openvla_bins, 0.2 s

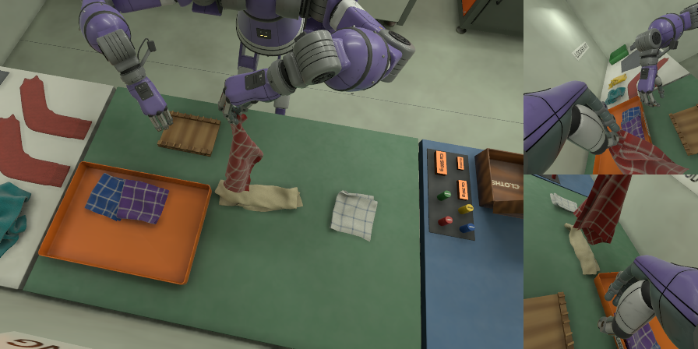R -294 -170 883, -2 38 93, 56 77 -30, 26, tips 15 26 124, 21 68 125, 4 67 125, -13 68 122. L -56 -143 655, -25 38 89, 97 4 26, 0, tips 15 -43 123, 21 -55 125, 4 -53 124, -13 -49 122. Base. Camera 971, 2 -38 -93

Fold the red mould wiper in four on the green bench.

128 128 128 128 128 128 69 128 128 128 128 128 128 128 128 128 128 128 128 128 128 128 128 128 128 0 128 128 128 128 128 128 128 128 128 128 128 128 108 151 128
